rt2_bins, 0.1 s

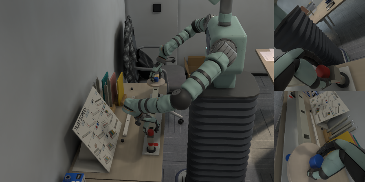R 362 -281 144, -1 -2 -100, 72 69 -2, 43, tips 13 11 105, 18 67 105, 4 67 105. L 361 290 133, 0 1 -100, 87 49 0, 43, tips 12 -12 104, 18 -67 105, 3 -67 105. Base. Camera 253 1640 1146, 11 -86 -49, -99 -10 -4

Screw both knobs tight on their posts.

0 129 127 129 128 128 167 118 128 128 128 128 128 128 128 128 128 128 128 128 128 128 167 120 128 128 128 128 128 128 128 128 128 128 128 128
